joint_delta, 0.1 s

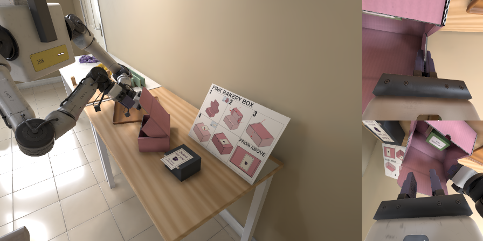R joints 46 26 -71 126 15 -92 26, 455 -24 1011, 67 20 -72, -64 64 -42, 32. L joints 26 29 -63 114 -22 -87 77, 494 134 919, 84 22 -50, -24 97 2, 2. Torso joints 500. Base. Camera 876 -779 1449, -20 82 -53, 97 24 0

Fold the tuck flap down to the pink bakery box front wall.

R541479481504540463439503 L500499501499502500500498 B500500500
